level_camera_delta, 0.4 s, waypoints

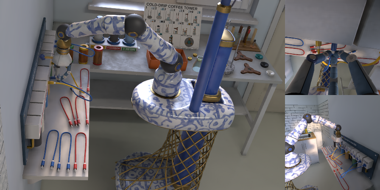R -247 1064 1497, -7 100 -1, 27 3 96, 2, tips 0 -11 148, 9 5 147, -1 6 145. Base. Camera 1253, 9 59 80, 99 -14 0

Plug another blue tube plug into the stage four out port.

R498499500502494506528t500487499i512508499m479507502 B500500500
